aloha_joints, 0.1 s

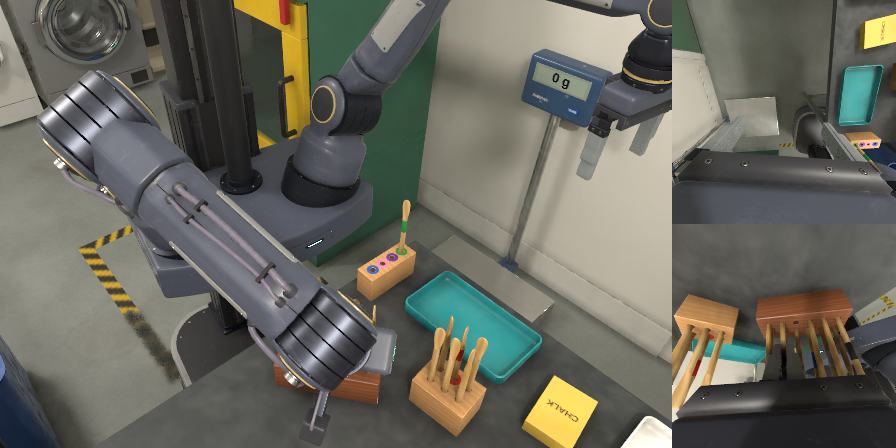R joints -6 49 7 66 5 88 59, 503 -64 104, -40 40 -82, -70 -71 0, 6. L joints 6 23 -7 62 -17 90 -13, 499 390 233, 0 0 -100, 0 -100 0, 110. Torso joints 418. Camera 834 -291 666, -64 39 -66, 52 85 0
[0.099, 0.405, -0.124, 1.087, -0.293, 1.576, -0.224, 1.00, -0.100, 0.847, 0.114, 1.150, 0.085, 1.538, 1.029, 0.06, 0.418]

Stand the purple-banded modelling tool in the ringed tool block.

[0.099, 0.405, -0.124, 1.086, -0.293, 1.576, -0.224, 1.00, -0.110, 0.830, 0.116, 1.127, 0.091, 1.577, 1.044, 0.00, 0.418]
